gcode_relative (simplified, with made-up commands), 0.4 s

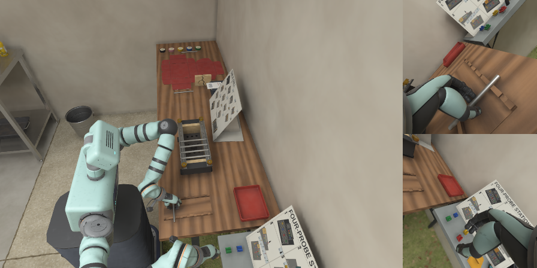R 488 -354 1050, 0 0 -100, 96 28 0, 33, tips 13 17 105, 20 62 105, 5 62 106. L 369 -43 877, 0 0 -100, -100 1 0, 19, tips 13 -24 105, 18 -55 106, 3 -55 106. Base. Camera 430 -666 2026, 9 69 -72, 99 -13 0

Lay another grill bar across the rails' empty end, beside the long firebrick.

T1 G91 G1 X0.0 Y0.0 Z0.0 A0.0 B0.0 C0.0 S32.2
T2 G91 G1 X0.0 Y0.0 Z0.0 A0.0 B0.0 C0.0 S0.0
T2 M100 (thumb) 0.1 -6.3 -0.9
T2 M100 (index) 0.1 4.2 -0.7
T2 M100 (middle) 0.0 6.8 -0.9
